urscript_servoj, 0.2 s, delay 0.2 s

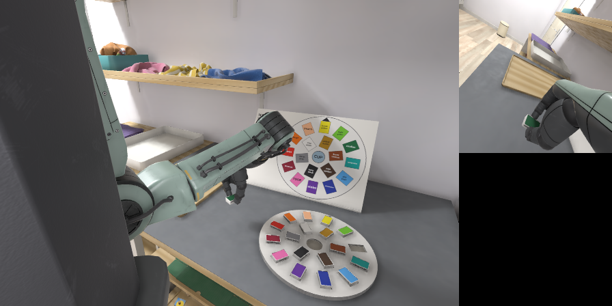R joints 58 -2 104 38 -97 -79, 376 -236 91, 1 1 -100, 89 46 1, 9, tips 20 35 149, 21 73 150, 8 54 76, -13 52 68. Torso joints 775. Base. Camera -204 -163 484, 91 -10 -40, -11 -99 0
servoj([1.0151, -0.0272, 1.8154, 0.6648, -1.7010, -1.3758])
rq_move(234)
set_thumb([0.020, 0.035, 0.149])
set_index([0.021, 0.073, 0.150])
set_middle([0.008, 0.054, 0.076])
set_ring([-0.013, 0.052, 0.068])
set_torso([0.775])
set_base([0.000, 0.000, 0.0000])

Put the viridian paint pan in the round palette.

servoj([1.2587, 0.0705, 1.7038, 0.6463, -1.6780, -1.3752])
rq_move(255)
set_thumb([0.021, 0.044, 0.147])
set_index([0.022, 0.065, 0.148])
set_ring([-0.013, 0.051, 0.068])
set_base([0.000, 0.000, -0.0003])
